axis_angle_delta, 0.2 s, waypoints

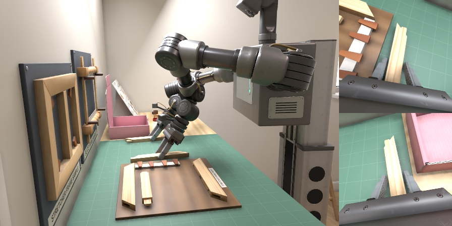R 514 -249 18, 63 14 -77, 21 -98 -1, 45. L 469 8 19, 56 12 -82, 21 -98 0, 45. Base. Camera 434 1032 388, -1 -98 -19, -100 1 -3

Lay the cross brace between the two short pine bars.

right position: 0.1 1.1 2.9; rotation: -0.65 -0.28 0.71 0.5; gripper: 3.6
left position: 0.0 1.0 2.9; rotation: -0.55 -0.82 -0.11 0.1
base: 0.0 0.0 0.0
